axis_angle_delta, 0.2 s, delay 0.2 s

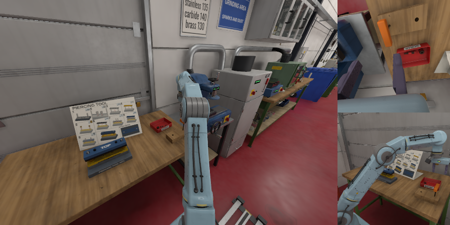R 545 -337 240, -2 -1 -100, -4 100 -1, 60. Base. Camera 16 134 585, 73 -49 -48, -56 -83 0

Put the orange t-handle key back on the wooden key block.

done
